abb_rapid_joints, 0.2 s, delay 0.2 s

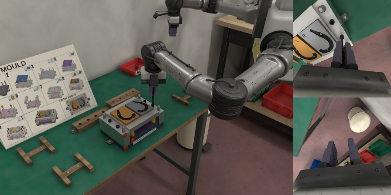R joints 85 44 -75 103 89 -102 43, 523 -213 186, 0 1 -100, 28 -96 -1, 28. L joints 81 63 -75 103 89 -96 -34, 505 369 156, 1 -3 -100, -96 -29 0, 6. Torso joints 272. Base. Camera 312 1279 754, 19 -80 -56, -97 -24 1
T_ROB_R: MoveAbsJ [84.8,43.5,-74.8,103.2,89.1,-101.8,43.1], vmax, fine, tool0;
T_ROB_R: g_MoveTo 27.8;
T_ROB_L: MoveAbsJ [80.7,63.2,-74.7,103.3,88.6,-96.3,-33.8], vmax, fine, tool0;
T_ROB_L: g_MoveTo 5.7;
Set_torso [271.9];
Set_base [0.0,0.0,0.0];

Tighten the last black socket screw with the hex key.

T_ROB_R: MoveAbsJ [84.6,43.5,-74.8,103.2,88.9,-101.7,43.1], vmax, fine, tool0;
T_ROB_L: MoveAbsJ [80.5,63.1,-74.8,103.3,88.7,-97.0,-86.0], vmax, fine, tool0;
T_ROB_L: g_MoveTo 0.0;
Set_torso [273.7];
